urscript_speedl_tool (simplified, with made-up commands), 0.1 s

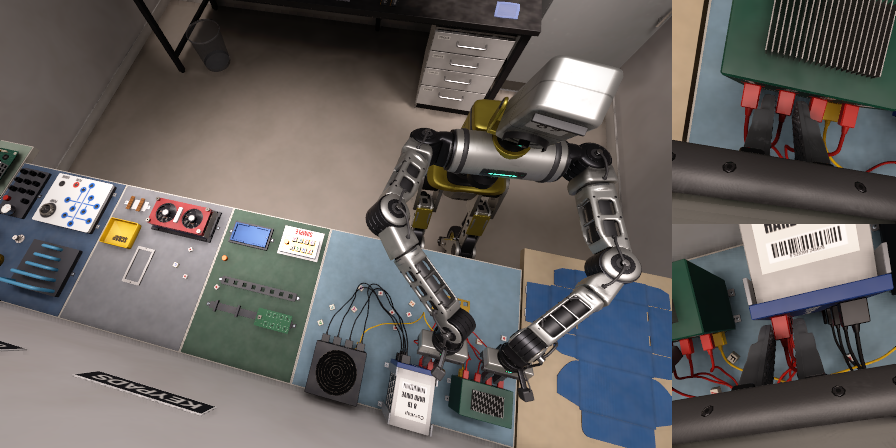R 212 922 -64, -11 90 -42, -97 0 24, 19. L 389 988 -107, -10 90 -43, -97 0 24, 19. Base. Camera 1935, -5 94 34, 100 5 0

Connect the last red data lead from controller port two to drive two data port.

right: speedl(in_tool([0.001, 0.000, -0.044, 0.00, 0.00, 0.00]), a=5)
right: rq_move(212)
left: speedl(in_tool([0.004, 0.003, -0.043, 0.00, 0.00, 0.00]), a=5)
left: rq_move(212)
set_base([0.000, 0.000, 0.00])
